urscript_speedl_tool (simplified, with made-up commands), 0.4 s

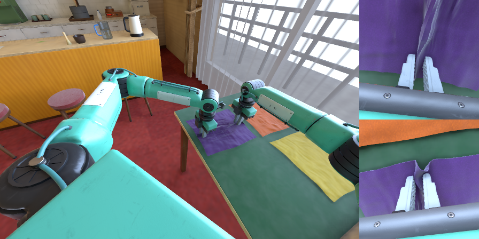R 316 520 488, 0 100 0, 40 0 -92, 13. L 117 520 404, 1 100 0, 40 0 -92, 14. Base. Camera 533, 0 72 70, 100 0 0

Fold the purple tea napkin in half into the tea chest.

right: speedl(in_tool([-0.001, -0.002, 0.000, 0.00, 0.00, -0.01]), a=5)
right: rq_move(241)
left: speedl(in_tool([0.001, -0.002, 0.000, -0.01, -0.02, -0.01]), a=5)
left: rq_move(239)
set_base([0.000, 0.000, 0.000])
